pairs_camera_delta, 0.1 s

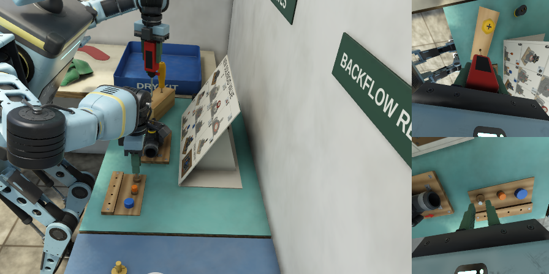R -200 83 1031, -7 84 54, 4 55 -84, 24. L -191 -279 1260, -8 84 54, 94 25 -24, 42. Base. Camera 703, 8 -84 -54

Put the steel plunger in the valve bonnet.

R: position x=+0 y=+2 z=+1 | L: position x=+0 y=+1 z=+0 grip=-10 | base forward=+0 left=+0 turn_left=+0.0
